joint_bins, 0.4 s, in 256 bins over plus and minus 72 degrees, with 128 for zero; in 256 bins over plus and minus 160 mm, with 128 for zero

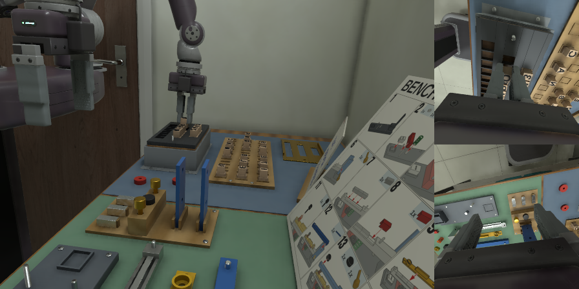R joints 10 -10 23 132 0 35 -10, 281 -226 199, 0 0 -100, -1 100 0, 94. L joints 6 15 30 116 9 23 -105, 348 206 96, -5 -7 -100, 100 1 -5, 16. Torso joints 701. Base. Camera 551 -617 292, -12 95 -30, 99 15 5

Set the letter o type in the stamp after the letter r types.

128 128 128 128 128 128 128 255 129 129 129 127 130 127 124 0 128 128 128 128
